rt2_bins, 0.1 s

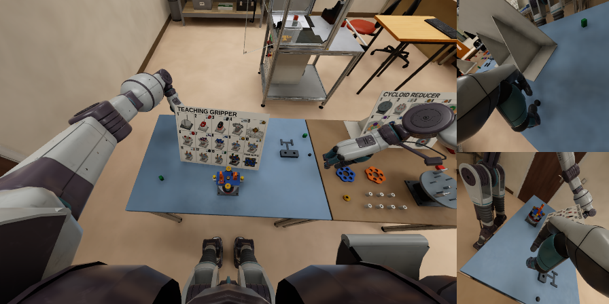R 344 -400 219, -1 1 -100, 0 100 1, 7, tips 21 39 154, 24 78 155, 9 54 93. L 728 278 23, 0 0 -100, 68 74 0, 13, tips 24 -35 133, 26 -82 135, 9 -54 93. Base. Head 0 60. Camera 101 0 747, 50 0 -87, 0 -100 0

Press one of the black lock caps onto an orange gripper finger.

0 128 128 128 128 128 128 240 128 128 128 128 128 128 128 128 128 128 128 128 128 128 128 228 128 128 128 128 128 128 128 128 128 128 128 128 128 128
